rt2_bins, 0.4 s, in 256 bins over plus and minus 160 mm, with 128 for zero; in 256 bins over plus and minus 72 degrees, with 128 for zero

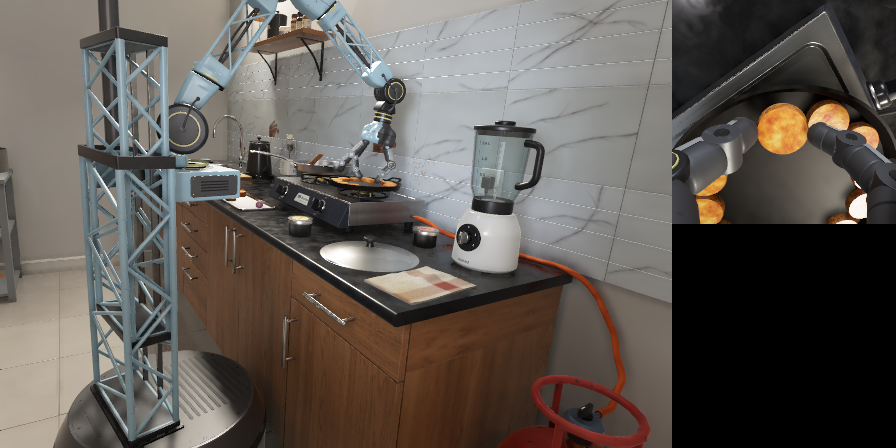R 600 -229 1007, -14 8 -99, -64 75 15, 40, tips 0 -33 175, 30 111 168, 0 30 178, -30 100 174. Base. Camera -464 -1168 1157, 68 69 -23, 72 -69 7

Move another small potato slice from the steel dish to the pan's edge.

0 129 128 115 128 128 128 186 128 124 128 128 128 128 128 133 129 128 128 128 128 128 128
